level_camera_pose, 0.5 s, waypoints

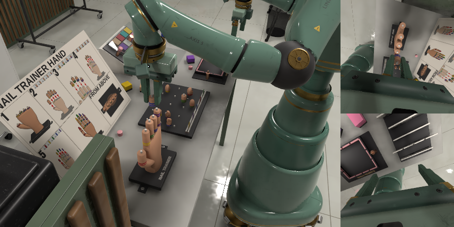R 311 586 1208, 0 100 0, 49 0 87, 110. L -40 435 544, 1 100 1, -94 1 34, 17. Base. Camera 693, 1 67 75, 100 -1 0
R578647552500600500549500587110 L490609386501600501406501534017 B500500500

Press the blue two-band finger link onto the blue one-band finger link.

L490614386501600500406500534000
